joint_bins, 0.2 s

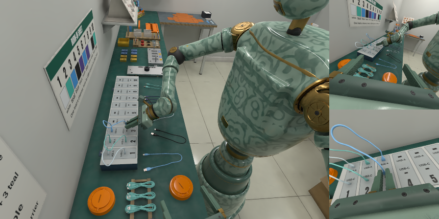R joints 68 24 -102 94 28 -85 126, 564 -95 91, 82 -4 -57, -5 -100 0, 9. L joints 3 52 4 94 157 -92 123, 409 312 227, 22 -95 -21, -97 -23 -1, 110. Torso joints 382. Base. Camera 532 495 717, -17 -73 -66, -99 15 9

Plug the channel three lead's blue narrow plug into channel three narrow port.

127 127 128 125 127 130 127 1 128 128 128 128 128 128 128 255 128 128 128 128
